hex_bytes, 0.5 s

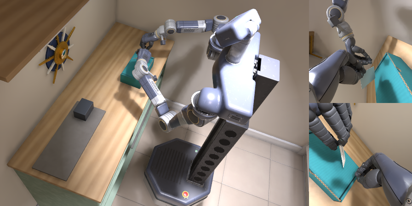R 102 1104 1286, -4 100 8, -99 -5 9, 0, tips 13 43 123, 22 51 126, 4 53 126, -12 51 122, -28 53 110. L 78 1074 1178, -27 69 67, -47 51 -72, 0, tips 13 -47 122, 22 -50 125, 3 -51 125, -12 -47 122, -27 -49 109. Base. Camera 1234, 11 78 61, 99 -14 0

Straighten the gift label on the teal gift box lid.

800800800800800800FFF80080080080080080080080080080080080080080080080B7FB808800805809FFF800800800800800800800800800800800800800800800800800800
